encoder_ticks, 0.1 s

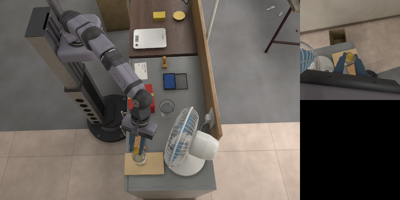R joints 53 60 46 -26 62 69, 356 -575 234, -17 -42 -89, -93 38 0, 30. Torso joints 911. Camera 465 -804 1162, -5 45 -89, 100 -1 -6
2654,2732,2566,1750,2759,2829,30,911

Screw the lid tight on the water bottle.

2655,2745,2546,1758,2772,2840,0,911
